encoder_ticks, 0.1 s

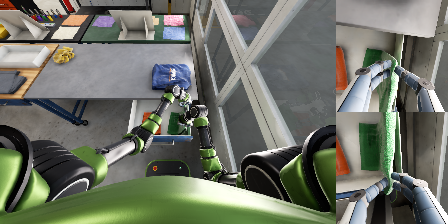R joints -10 -9 115 31 -95 105, 412 -128 850, 7 -14 -99, -1 -99 14, 3, tips 0 -14 145, 12 6 146, -12 7 146. L joints -28 24 70 41 -66 108, 584 -131 851, 14 -14 -98, 0 -99 14, 4, tips 0 14 145, 12 -8 147, -12 -7 147. Torso joints 658. Base. Head 0 62. Camera 98 -1 1644, 47 0 -88, 0 -100 0
1936,1946,3357,2399,966,3238,3,0,-14,145,12,6,146,-12,7,146,1730,2321,2847,2519,1292,3277,4,0,14,145,12,-8,147,-12,-7,147,658,0,0,2048,2048,2754

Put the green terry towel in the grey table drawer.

1925,1945,3338,2382,983,3236,0,0,11,131,12,-12,136,-12,-11,137,1736,2318,2826,2546,1311,3249,0,0,-11,132,12,13,136,-12,14,136,658,0,0,2048,2049,2754
